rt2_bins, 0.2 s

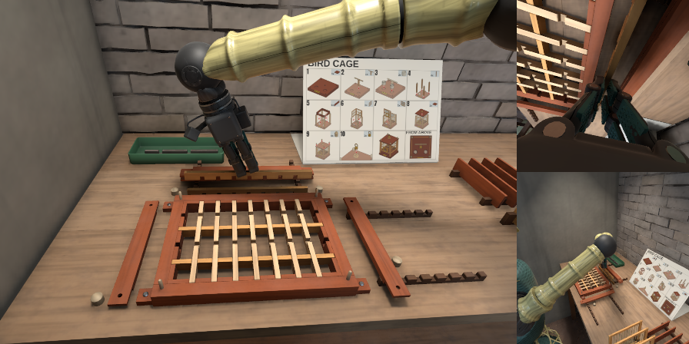R 724 53 94, -4 -37 -93, 99 -13 1, 8. Camera 190 153 450, 80 -20 -57, -21 -98 4

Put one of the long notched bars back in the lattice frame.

0 93 133 128 128 128 128 255
